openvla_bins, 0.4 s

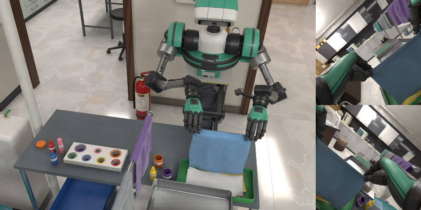R 163 106 1331, -2 99 13, -2 13 -99, 0, tips 15 43 126, 22 52 126, 4 52 127, -13 47 122, -28 49 109. L 374 133 1299, -17 97 15, 32 -9 94, 0, tips 16 -42 125, 23 -54 127, 5 -48 125, -13 -47 122, -28 -49 109. Base. Camera 1115, 1 -81 -59

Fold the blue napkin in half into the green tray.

125 151 125 123 127 129 0 128 128 128 128 128 128 128 128 128 128 128 128 128 128 128 125 152 125 123 127 130 0 128 128 128 128 128 128 128 128 128 128 128 128 128 128 128 128 128 128
